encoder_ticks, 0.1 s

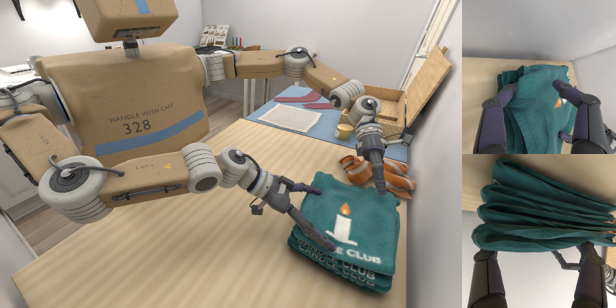R joints 80 -2 -81 70 -26 -37 0, 589 131 80, 70 54 -47, -61 79 0, 126, tips 0 -75 146, 0 74 147. L joints 104 42 -124 61 -3 33 -114, 659 280 98, 58 -64 -50, -6 -65 76, 46, tips 0 32 146, 0 -31 147. Torso joints 370. Base. Camera 688 -228 468, -61 55 -57, 68 74 -1
2955,2020,1122,2842,1748,1626,2048,126,0,-75,146,0,74,147,3228,2530,633,2744,2018,2425,747,46,0,32,146,0,-31,147,370,0,0,2048

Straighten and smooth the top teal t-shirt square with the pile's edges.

2956,2019,1120,2839,1748,1623,2046,126,0,-75,146,0,73,148,3233,2539,631,2762,2016,2417,747,50,0,32,146,0,-35,147,369,0,0,2048
